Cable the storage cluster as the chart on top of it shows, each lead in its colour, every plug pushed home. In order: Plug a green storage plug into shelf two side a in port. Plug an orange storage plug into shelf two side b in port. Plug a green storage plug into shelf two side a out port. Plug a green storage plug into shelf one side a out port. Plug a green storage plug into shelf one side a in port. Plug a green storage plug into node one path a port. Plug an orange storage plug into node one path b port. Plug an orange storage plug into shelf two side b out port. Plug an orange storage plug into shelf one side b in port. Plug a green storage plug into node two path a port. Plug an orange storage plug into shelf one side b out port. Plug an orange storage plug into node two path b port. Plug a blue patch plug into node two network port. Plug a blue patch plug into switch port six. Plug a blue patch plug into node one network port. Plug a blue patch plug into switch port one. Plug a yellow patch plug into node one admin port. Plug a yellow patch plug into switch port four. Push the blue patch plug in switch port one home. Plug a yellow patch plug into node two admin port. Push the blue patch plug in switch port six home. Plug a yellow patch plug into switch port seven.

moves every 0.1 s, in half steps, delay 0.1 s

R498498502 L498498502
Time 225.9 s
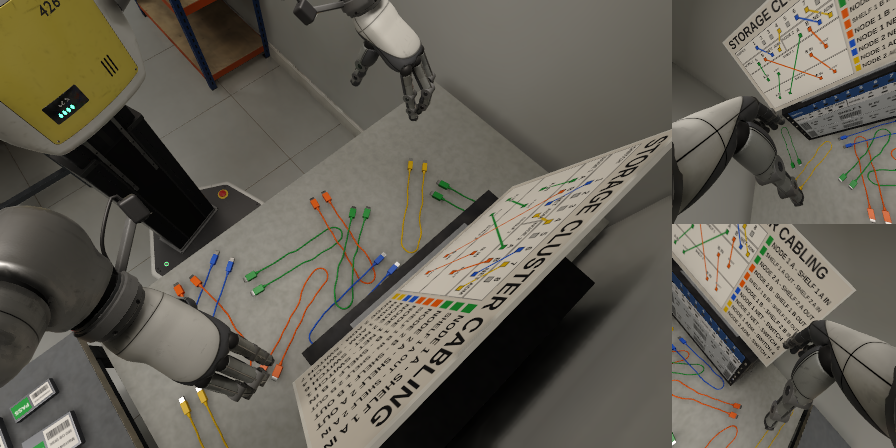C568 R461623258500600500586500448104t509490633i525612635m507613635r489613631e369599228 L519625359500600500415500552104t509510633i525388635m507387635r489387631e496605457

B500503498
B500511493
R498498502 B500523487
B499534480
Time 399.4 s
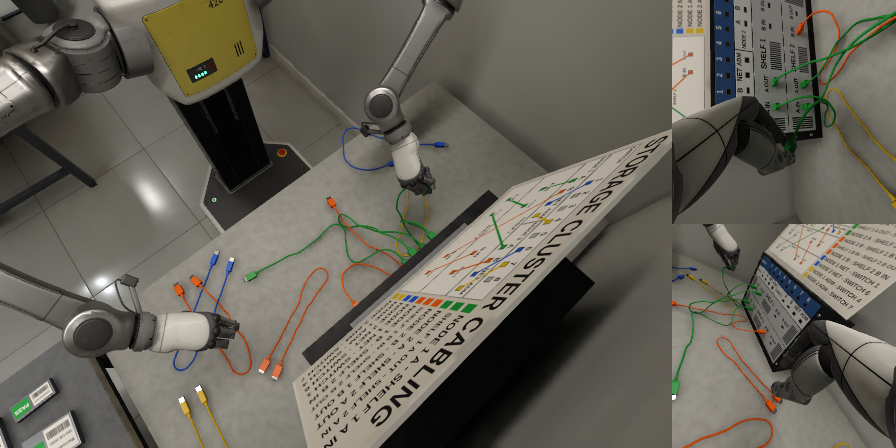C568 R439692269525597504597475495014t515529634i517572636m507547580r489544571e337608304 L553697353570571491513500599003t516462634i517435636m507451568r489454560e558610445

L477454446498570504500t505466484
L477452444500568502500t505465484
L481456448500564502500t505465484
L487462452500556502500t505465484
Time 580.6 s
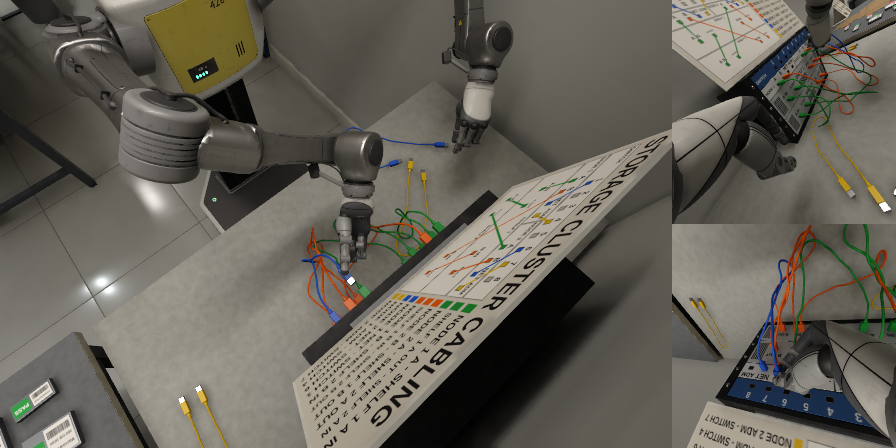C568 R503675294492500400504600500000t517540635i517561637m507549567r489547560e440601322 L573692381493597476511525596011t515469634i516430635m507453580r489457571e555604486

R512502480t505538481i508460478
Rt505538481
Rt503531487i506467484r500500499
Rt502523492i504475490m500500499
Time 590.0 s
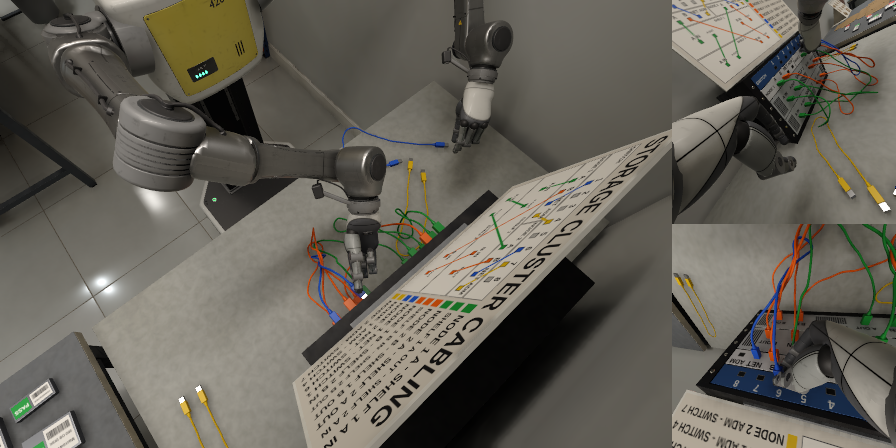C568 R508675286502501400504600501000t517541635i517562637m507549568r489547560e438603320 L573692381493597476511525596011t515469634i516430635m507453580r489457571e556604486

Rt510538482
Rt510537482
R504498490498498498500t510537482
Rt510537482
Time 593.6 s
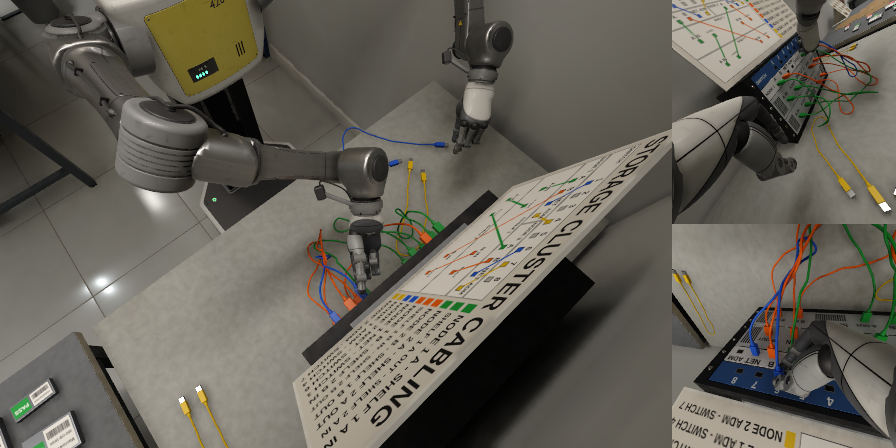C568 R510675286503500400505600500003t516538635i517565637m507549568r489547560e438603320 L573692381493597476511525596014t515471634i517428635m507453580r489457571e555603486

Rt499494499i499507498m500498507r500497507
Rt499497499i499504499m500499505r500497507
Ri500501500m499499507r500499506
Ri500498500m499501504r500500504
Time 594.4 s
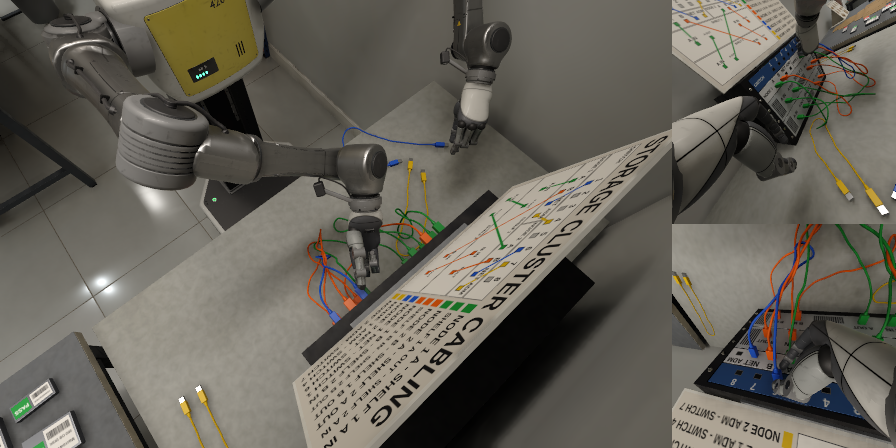C568 R509675289503500400505600500010t516533634i517569635m507548578r489543571e439602320 L571691380492597476514525596014t515471634i517428635m507453580r489457571e555603486

R479482554504506496500m500500502 L414486477500518500500e504498478
R474456532510512492500 L396484470500522500500e504488468
R468432504516520486500m500499501 L387482466500526500500
R456426485526532478500 L383482466500526502500
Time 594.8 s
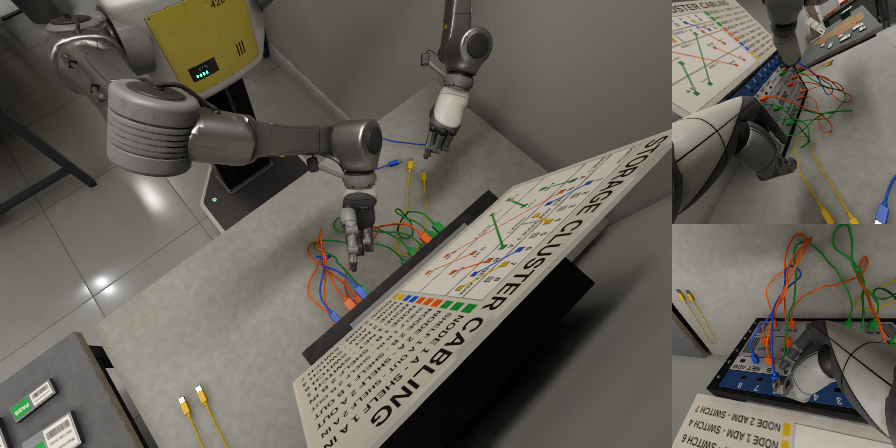C568 R505669298498505400509599505008t516534634i517568635m507548580r489543571e438597322 L551689375489597478527524593014t515471634i517428635m507453580r489457571e556602483

R446436473534542472500 L381482466500526502500
R438466467540546465500 L384482468500526502500
R431494463541550461500e411498449 L388482468500526500500
R427508459543550459500 L398484469500524500500
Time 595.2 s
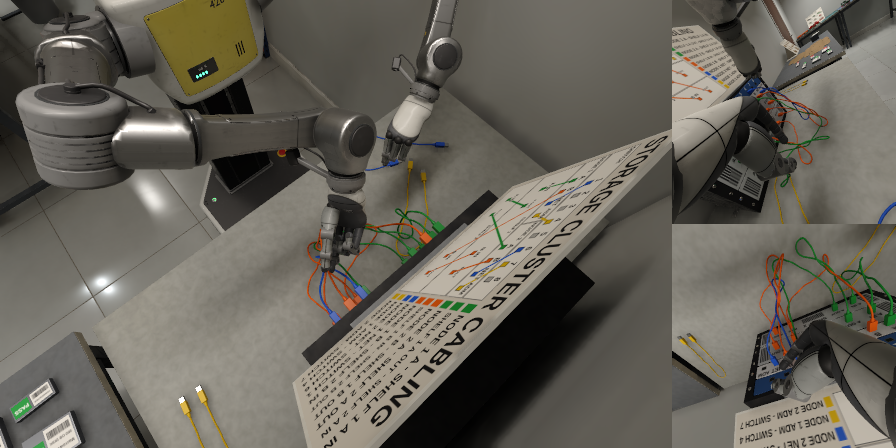C568 R492660293473534410536590523008t516534634i517568635m507547580r489543571e422589314 L527685368484597481545524586014t515471634i517428635m507453580r489457571e556599474

R425508461543548459500 L412486475500520502500
R423510461543546459500 L436490483500514502500
R423510461543544457500 L458492491498508500500
R423514459541542455500e364530470 L480494496498504500500
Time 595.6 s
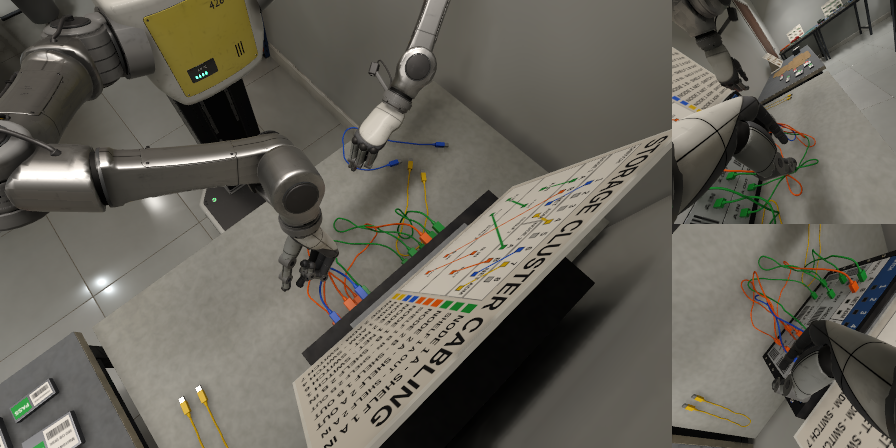C568 R476664285462570439570565530008t516534634i517568635m507547580r489543571e398592303 L510683363482597483556524579014t515471634i517428635m507453580r489457571e556597463

R421520459541540453500e360534480
R419530459539538451500e358542490 L498498502
R417546461539536451500
R415562463537532449500
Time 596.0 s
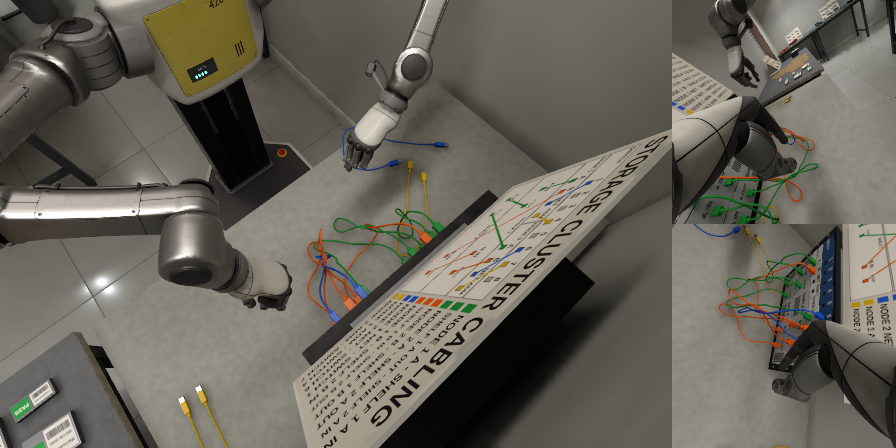C568 R460670278478594474594527520008t516534634i517568635m507547580r489543571e366599298 L508683362482597483557525579014t515471634i517428635m507453580r489457571e556597461

R417572463533528448500
R424574467529524452500
R436568473523520458500
R452552481516514468500
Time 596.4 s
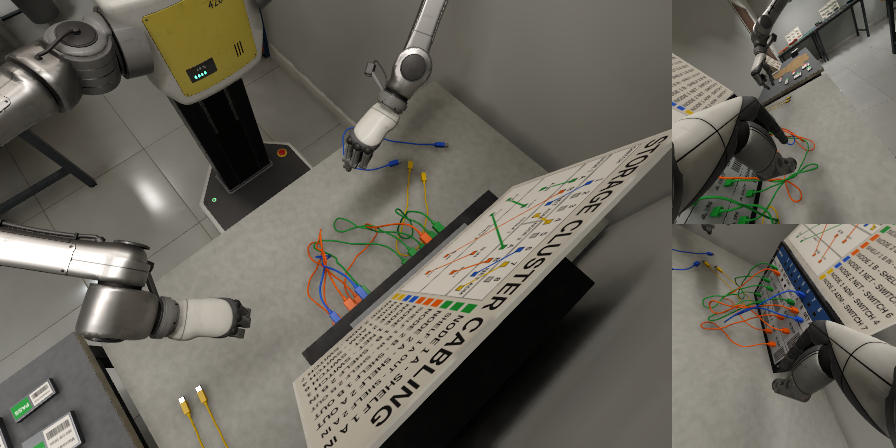C568 R445686271511599499599489502008t516534634i517568635m507547580r489543571e340610302 L508683362482597483556525579014t515471634i517428635m507453580r489457571e556597461

R470532486508508478500
R486514496504504490500
hold
hold
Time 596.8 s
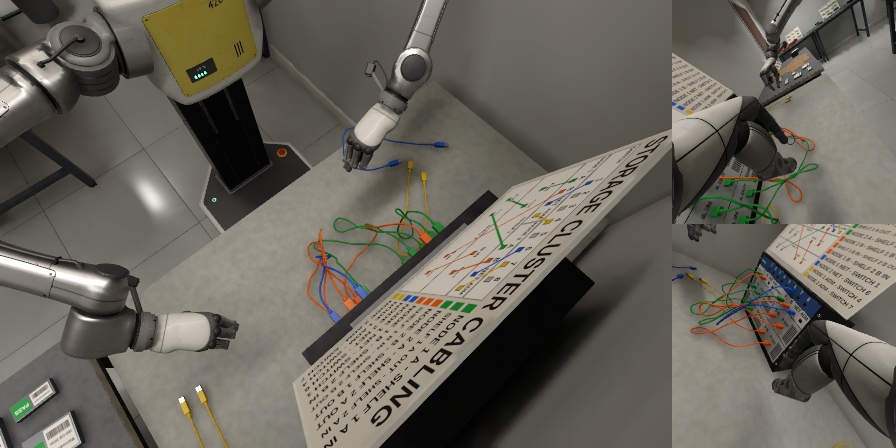C568 R440692269525597504597475495008t516534634i517568635m507547580r489543571e332616305 L508683362482597483556525579014t515471634i517428635m507453580r489457571e556597461

hold
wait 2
R502498506 L502500504
R504498506
hold
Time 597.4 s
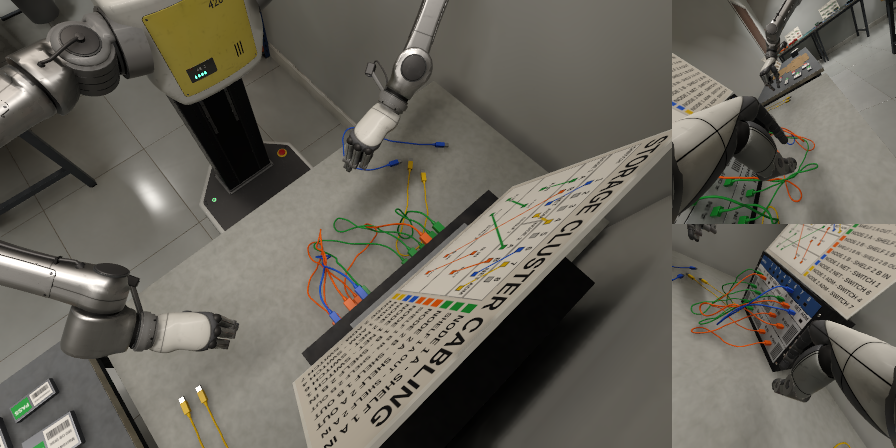C568 R440692269525597504597475495008t516534634i517568635m507547580r489543571e332616305 L509683362482597483556525579014t515471634i517428635m507453580r489457571e556597462

hold
hold
B500496500
B500485500
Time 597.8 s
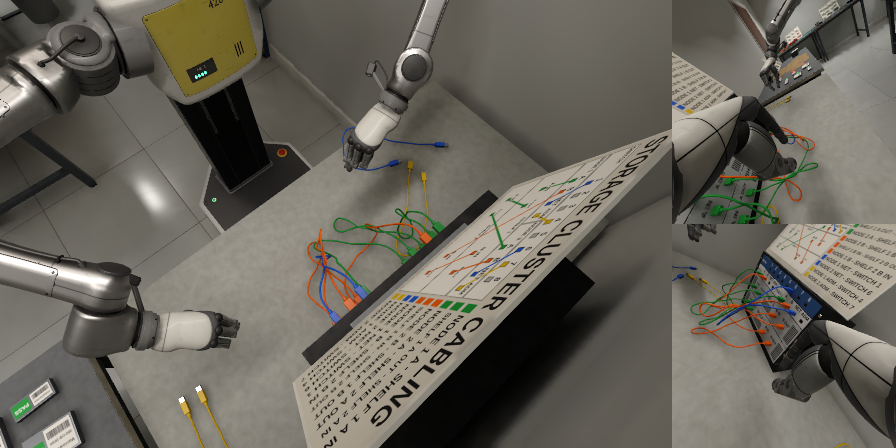C568 R440692269525597504597475495008t516534634i517568635m507547580r489543571e331616305 L508683362482597483556525579014t515471634i517428635m507453580r489457571e556597461

B500470500
B501458500
B501450499
B501450499
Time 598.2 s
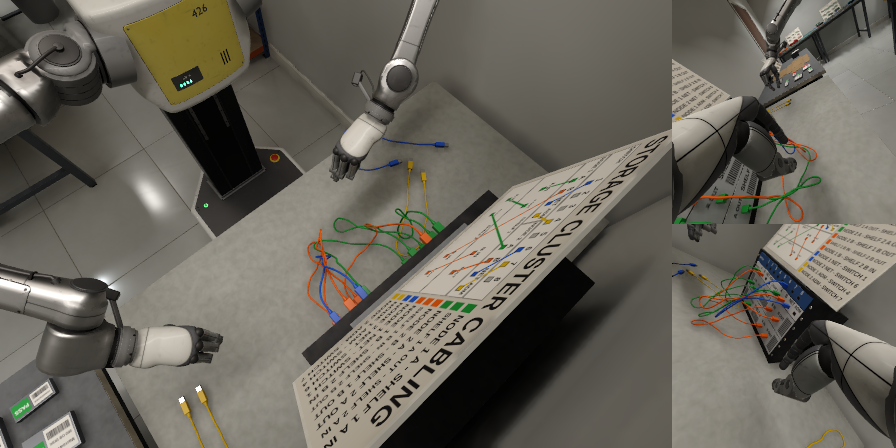C568 R427692258525597504597475495008t516534634i517568635m507547580r489543571e319616294 L496683351482597483557525579014t515471634i517428635m507453580r489457571e544597450

B500457500
B500470500
B500487500
hold
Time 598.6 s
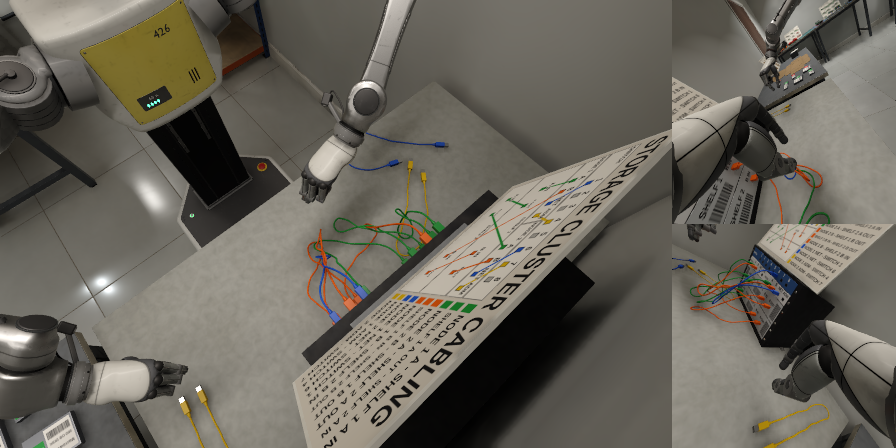C568 R416692249525597504597475495008t516534634i517568635m507547580r489543571e309616286 L484683342482597483557524579014t515471634i517428635m507453580r489457571e534597442

hold
hold
hold
hold
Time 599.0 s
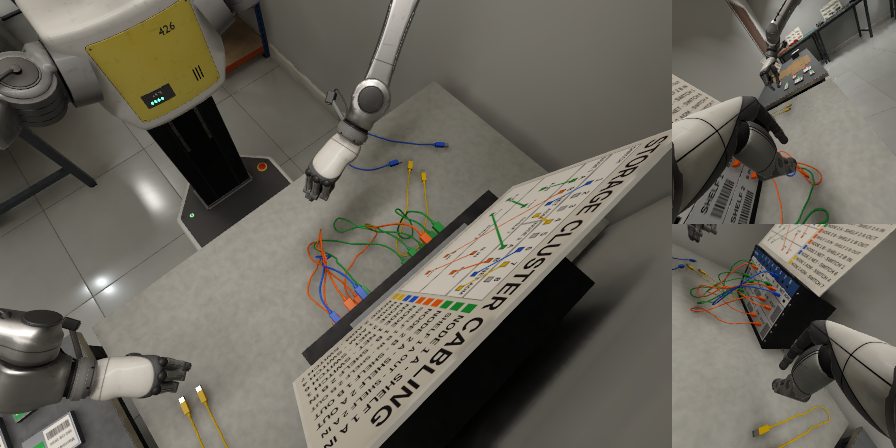C568 R418692250525597504597476495008t516534634i517568635m507547580r489543571e309616285 L486683343481597483556525579014t515471634i517428635m507453580r489457571e534597442

hold
hold
hold
L514506516498496496500
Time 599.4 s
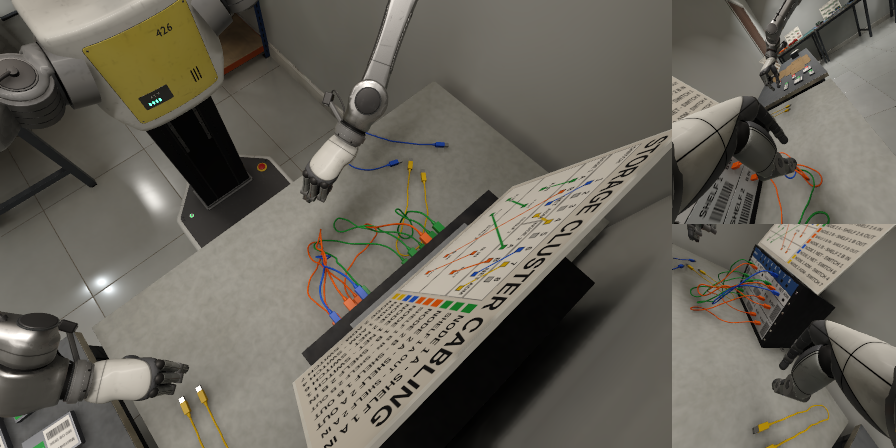C568 R417692250525597504597475495008t516534634i517568635m507547580r489543571e309616285 L486683343482597483557525579014t515471634i517428635m507453580r489457571e534597441

L530514530498492490500
L551522549496486486500
L569530563494480480500
L583538575494476476500
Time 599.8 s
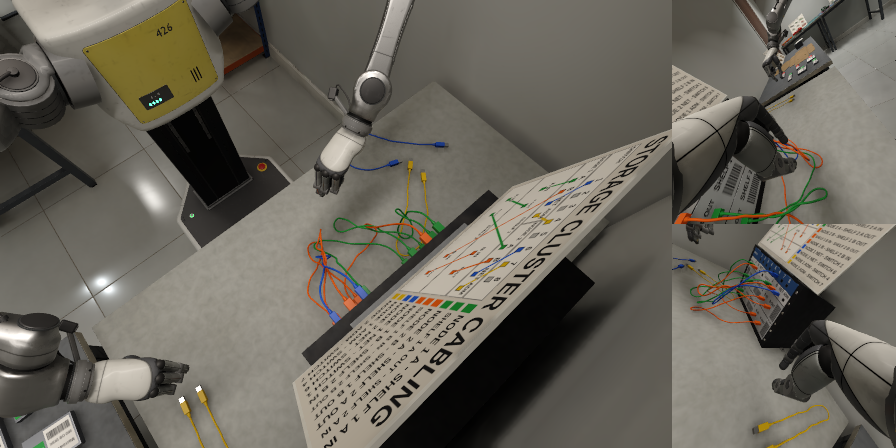C568 R417692249525597504597475495008t516534634i517568635m507547580r489543571e309616285 L494687350491597479552522583014t515471634i517428635m507453580r489457571e534599450

L589540579496476474500
L589542581496476474500
L589544579496476472500
L589544579498478472500
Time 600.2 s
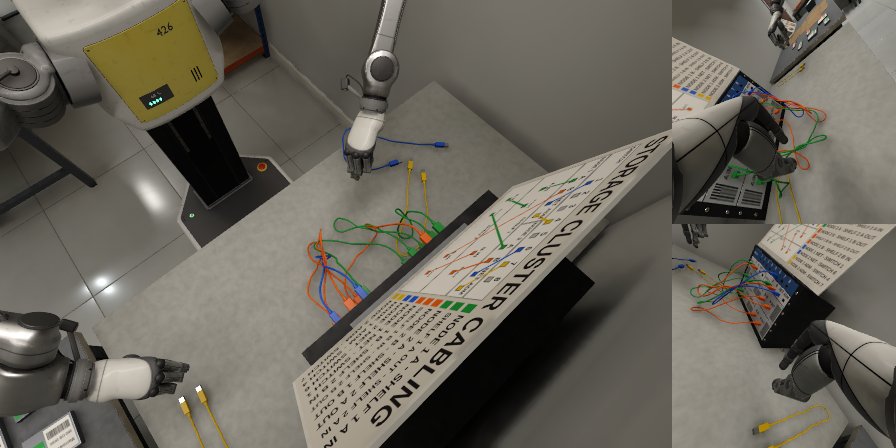C568 R417692250525597504597475495008t516534634i517568635m507547580r489543571e309616285 L515696366514596476540517590014t515471634i517428635m507453580r489457571e532606472

L589544579500478472500
L589544577500476472500
L589544577502476472500
L591546579502478472500
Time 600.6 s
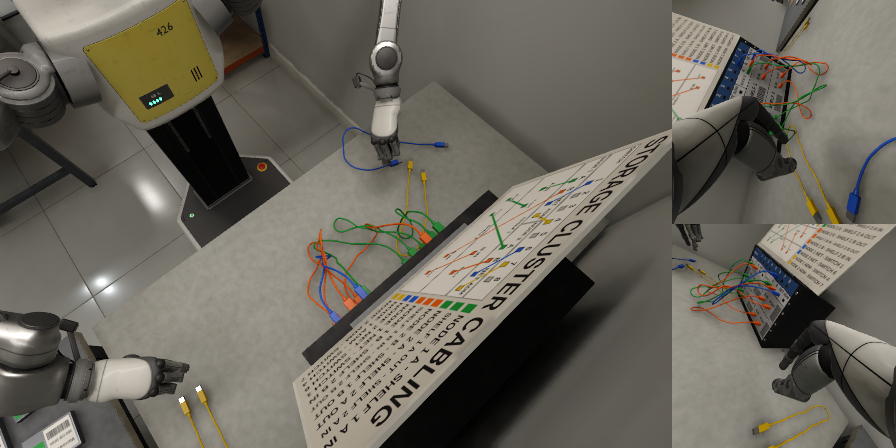C568 R417692250525597504597475495008t516534634i517568635m507547580r489543571e309616285 L535705383537590479527511596014t515471634i517428635m507453580r489457571e527614489

L591546579502478472500e488516526
L589546579504478472500e494510514
L589544575506480474500
L583542571506482476500
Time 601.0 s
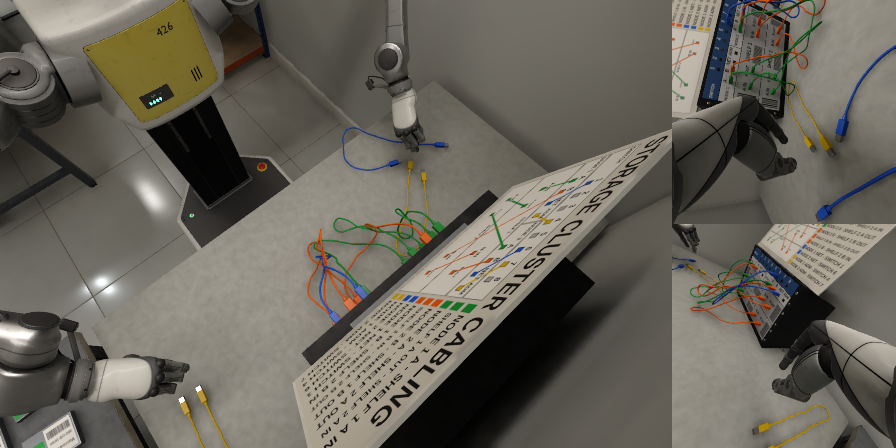C568 R417692250525597504597475495008t516534634i517568635m507547580r489543571e309616285 L556715400558581489512505599014t515471634i517428635m507453580r489457571e524618495

L571538563506484478500
L553526547504488482500
L532516530504492488500
L516508516
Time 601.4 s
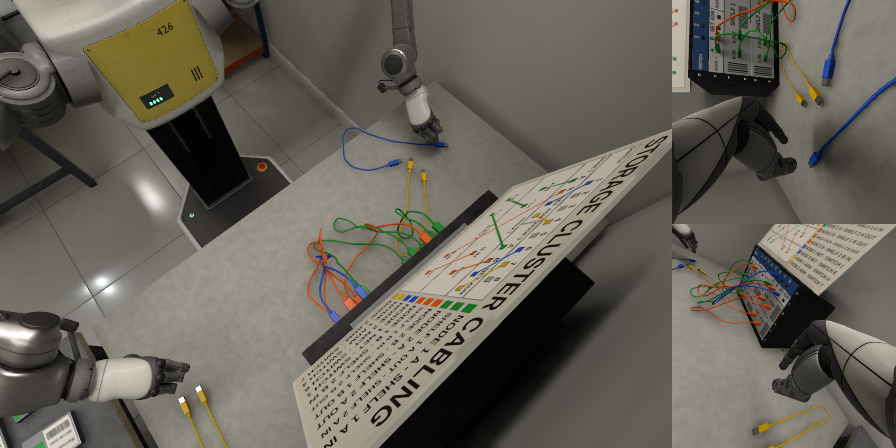C568 R417692250525597504597475495008t516534634i517568635m507547580r489543571e309616285 L571722412569572497502501600014t515471634i517428635m507453580r489457571e524621496

hold
hold
hold
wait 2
L498498498
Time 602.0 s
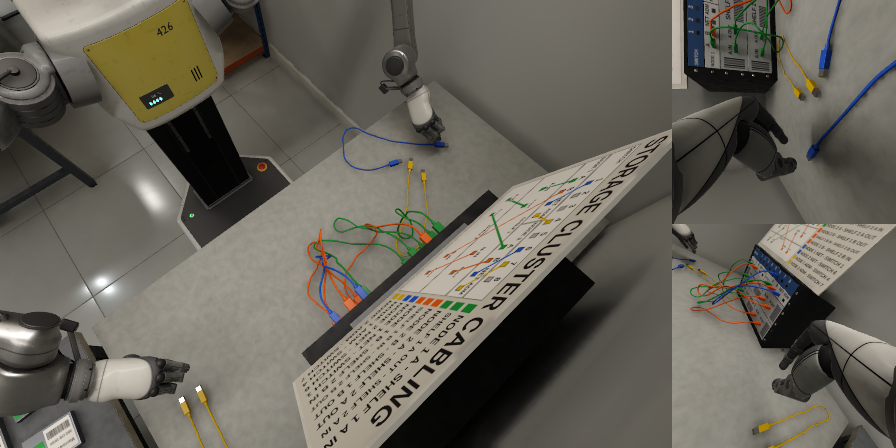C568 R417692250525597504597475495008t516534634i517568635m507547580r489543571e309616285 L573722413570571499501500600014t515471634i517428635m507453580r489457571e524622496

hold
hold
hold
L506514502
L514532502500502498500
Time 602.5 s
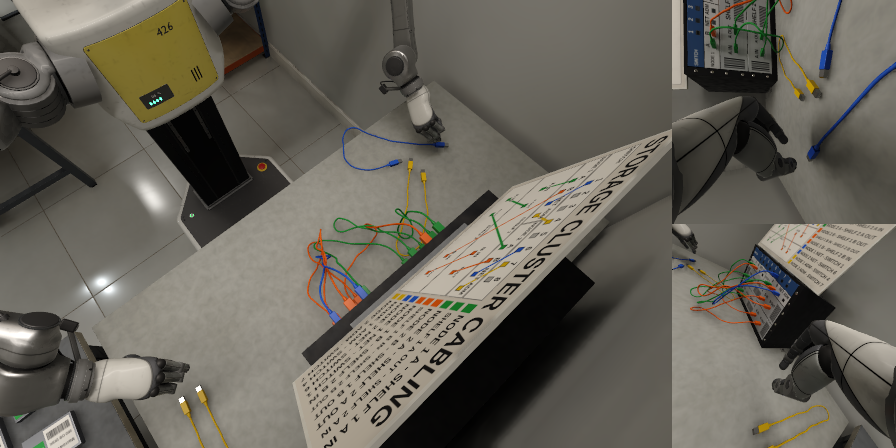C568 R417692250525597504597475495008t516534634i517568635m507547580r489543571e309616285 L573722413570571499501500600014t515471634i517428635m507453580r489457571e524622496

L520548500500504498500
L520554500500506500500e516544476
L512548500e514534478
L504534502
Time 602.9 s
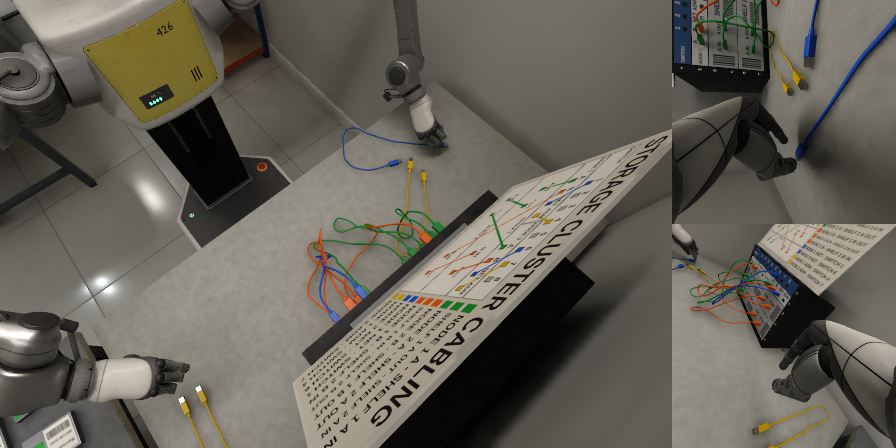C568 R417692250525597504597475495008t516534634i517568635m507547580r489543571e309616285 L577732412571570497504500600014t515471634i517428635m507453580r489457571e527630493

L498516500
hold
L498500502
hold
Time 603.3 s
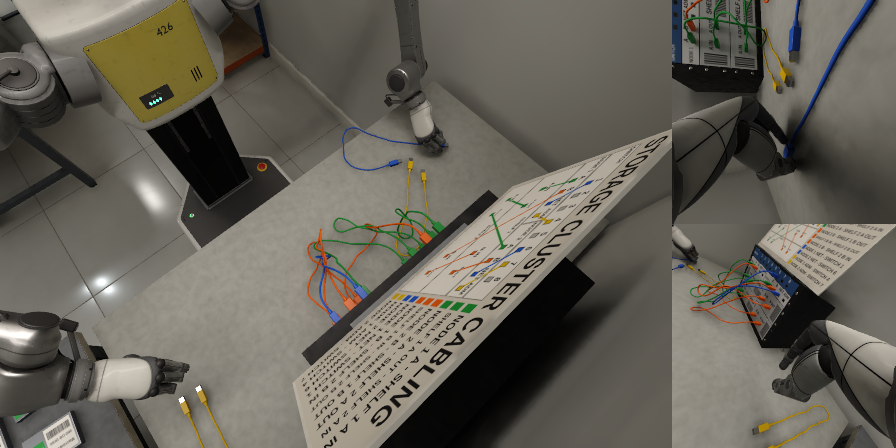C568 R417692250525597504597475495008t516534634i517568635m507547580r489543571e309616285 L577737412571570496505500600014t515471634i516428635m507453580r489457571e528633491

Lt500498500i500501500
Lt501495500i500504500
Lt501495500
Lt501495500i501505500
Lt501495500i501506500
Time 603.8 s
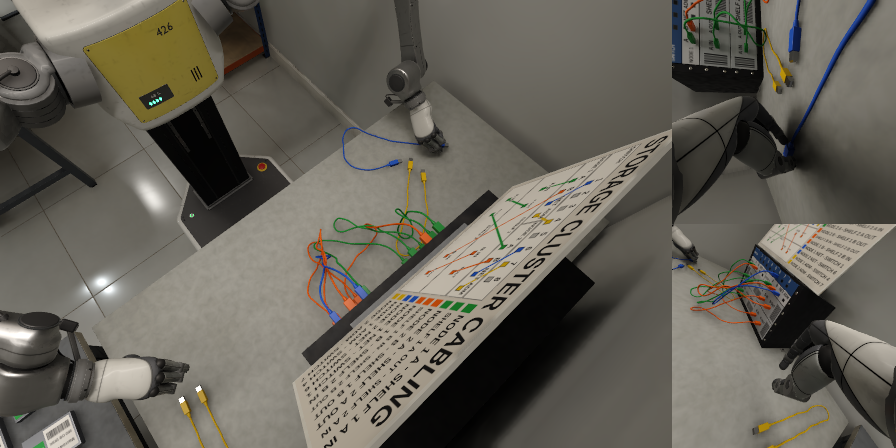C568 R417692250525597504597475495008t516534634i517568635m507547580r489543571e309616285 L577737412571570496505500600011t515468635i516430636m507453580r489457571e528633491

Lt501494500i501506500
Lt501495500i501507500
Lt501494500i501509499
Lt501494499i501509499
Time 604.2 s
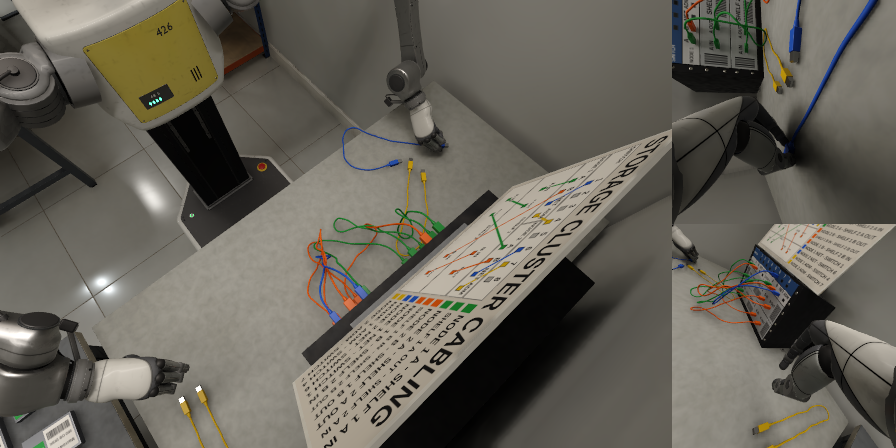C568 R417692250525597504597475495008t516534634i517568635m507547580r489543571e309616285 L577736412571570496505500600005t516464635i516433637m507453580r489457571e528633491

Lt501493499i501510499
Lt501489496i502512496m500500499r500500499
Lt502479492i504522491m500500496r500500497
L500500502t504470487i506529485
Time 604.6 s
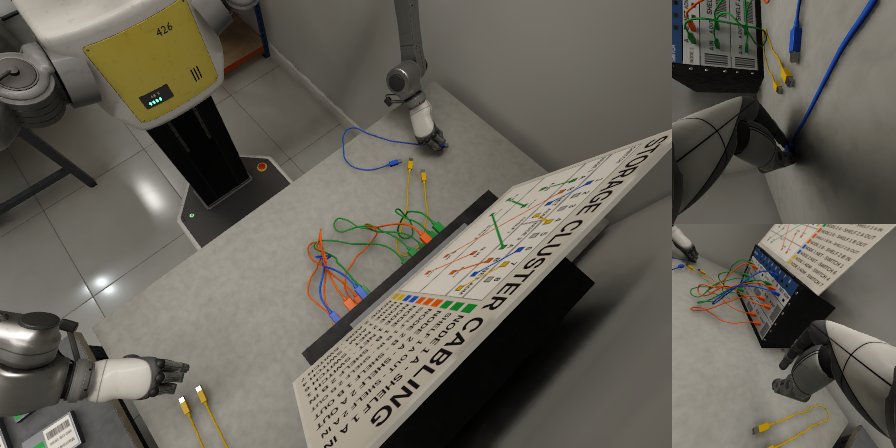C568 R417692250525597504597475495008t516534634i517568635m507547580r489543571e309616285 L577736412571570496505500600001t516462635i517437637m507453580r489457571e528633491

L498490504t503472488m500500497r500500497
L498476504t503473489i506530486m500500497r500500497
L498468502t503476491i505526489m500500497r500500497
L498470500t501483494i503518493m500500497r500500497
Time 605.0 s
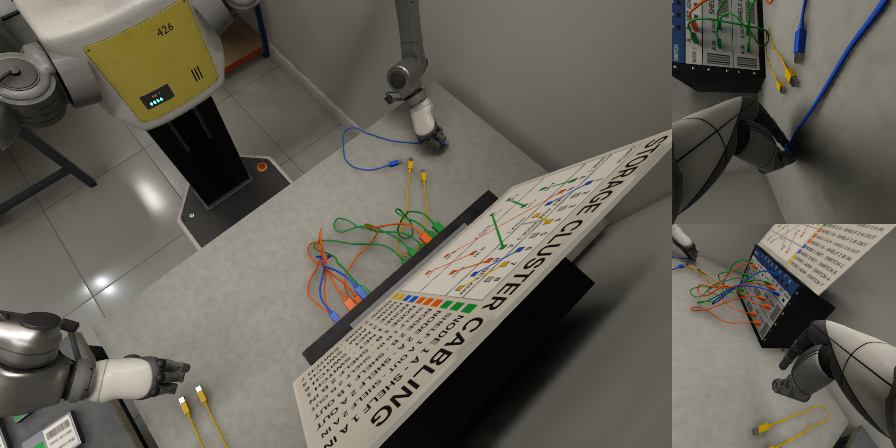C568 R418692250525597504597475495008t516534634i517568635m507547580r489543571e309616285 L577734413571571497505500600000t517461634i517437636m507453575r489457567e527631492

L498480500t501486496i502515495m500500497r500499497
L500492500t501486496m500500497r500499497
Lt501486496m500500497r500499497
Lt501486496m500500497r500499497
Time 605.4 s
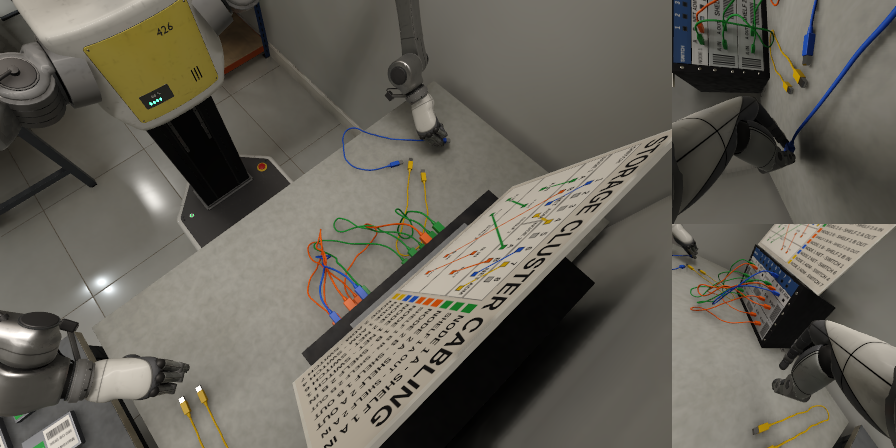C568 R417692250525597504597475495008t516534634i517568635m507547580r489543571e309616285 L577731412571571497505500600001t516462635i517437636m507452572r489456563e527628493

L498496500t502484495i503517494m500500497
L498480500t502482494i503519493m500499497r500499499
L496462496500502498500t502482493r500498499
L486450480500506498500t502482493
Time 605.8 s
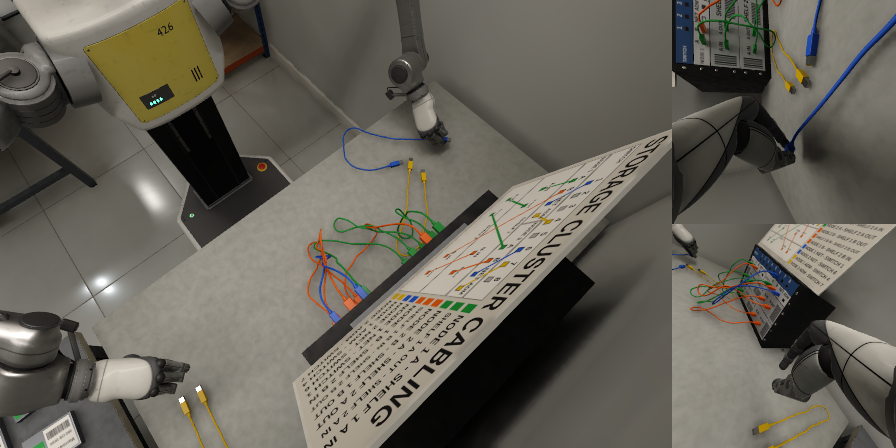C568 R417692250525597504597475495008t516534634i517568635m507547580r489543571e309616285 L577728412571570497505500600001t516462635i517437636m507452568r489455561e526627493

L475444460500512500500t502482494
L465438436500518500500t502482494
L455434421498522500500t502482494
L449434415498522500500t502482494
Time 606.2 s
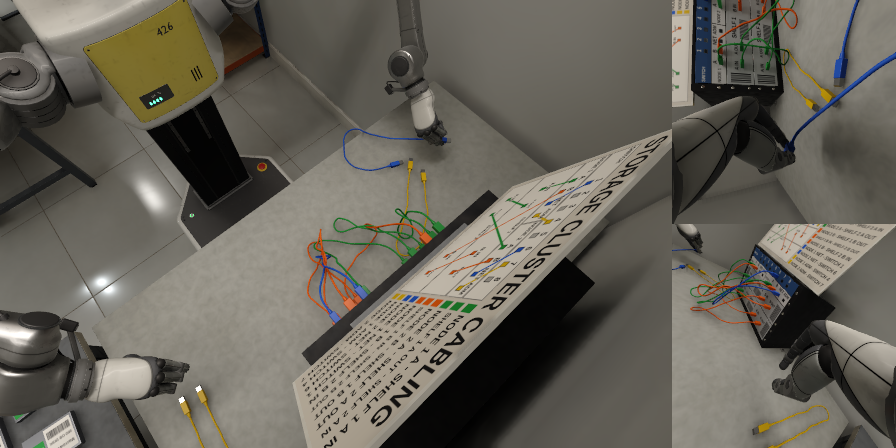C568 R417692250525597504597475495008t516534634i517568635m507547580r489543571e309616285 L571716401570570489515500599001t516462635i517437636m507451568r489453560e525622494

L447434411498524500500t502478492i504522491e514482470
L447436409498526500500t503475490i505526489
L447440407498526500500t502478492i504522491
L445446405498526500500t502480493i504520492
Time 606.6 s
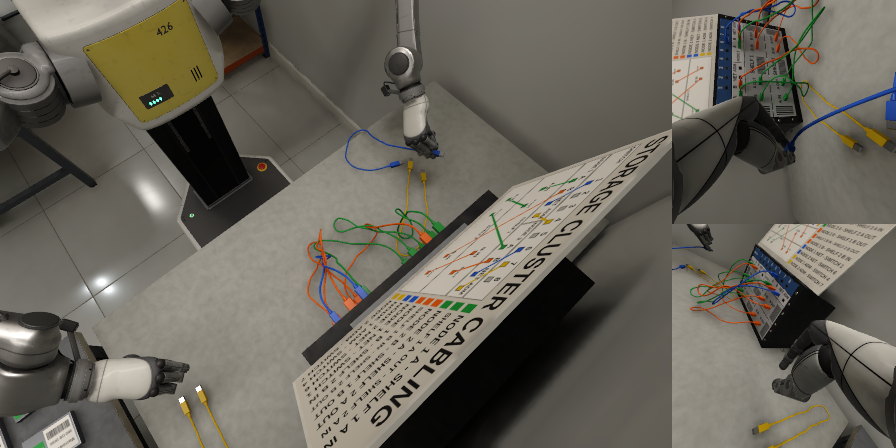C568 R417692250525597504597475495008t516534634i517568635m507547580r489543571e309616285 L560702381567570476533501594001t517462635i517438636m507451568r489453560e528618489

L445448403498526500500t502477491i504523490
L445450403498526500500t502478492i503522491
L445452403498526500500t502482494i500518493
L445452405498526500500t502482494i498518493
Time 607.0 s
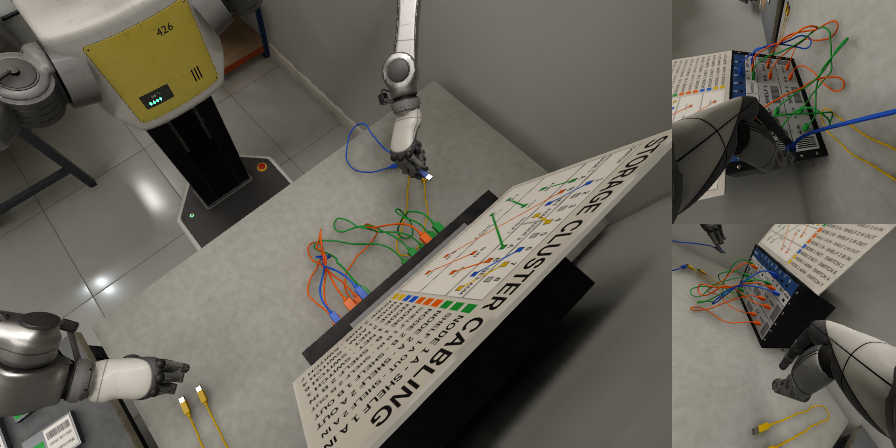C568 R417692250525597504597475495008t516534634i517568635m507547580r489543571e309616285 L548691359561570463551502586001t516462635i517438636m507451567r489453560e532615477

L445452405498526500500t502481494
L445452405498526500500t503481494
L447458407500526500500
L453482411500524500500
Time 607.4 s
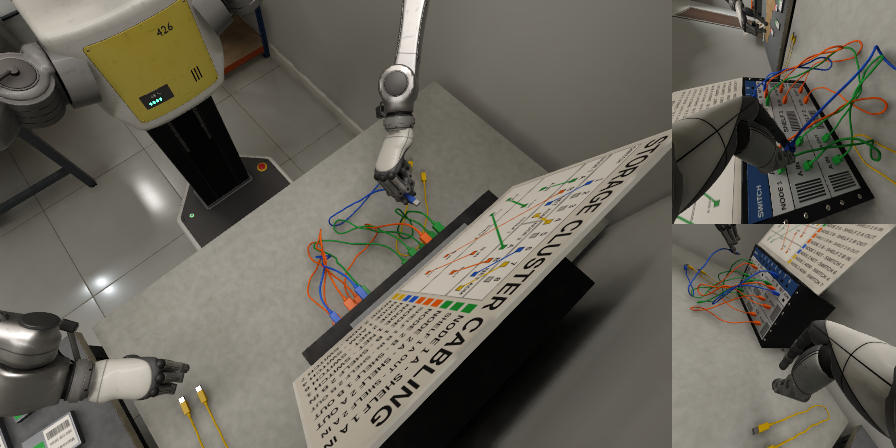C568 R417692250525597504597475495008t516534634i517568635m507547580r489543571e309616285 L536682337553569451566502575001t516462635i517437636m507451567r489453560e536610460

L463506419498522500500
L487518430498514502500t503478492i504522491
L511516440498508502500t504475490i505525489
L521510456t504471488i506528487
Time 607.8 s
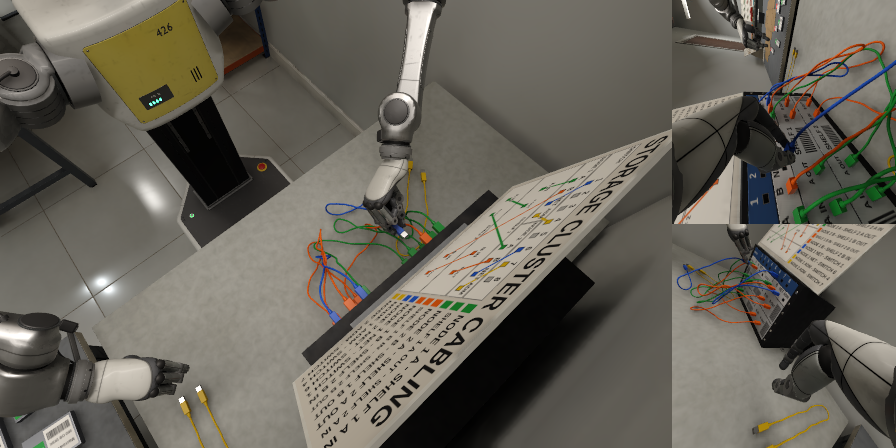C568 R417692249525597504597475495008t516534634i517568635m507547580r489543571e309616285 L530683320545570445576502565001t517462635i517437636m507451567r489453560e537612444

L522506470t504468486i506531485
L514500486t504470487i506530486
Lt503478492i504522491m500500499r500500499
Lt502482494i503518494
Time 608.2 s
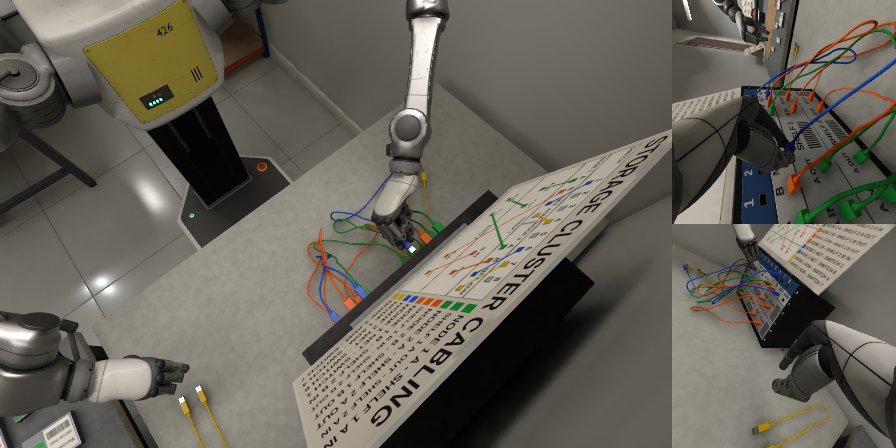C568 R417692250525597504597475495008t516534634i517568635m507547580r489543571e309616285 L534684313544570444577503564001t517461635i517438636m507451567r489453560e538616437

Lt502482494
Lt502482494i503518493m500500501r500500501
hold
L500500504
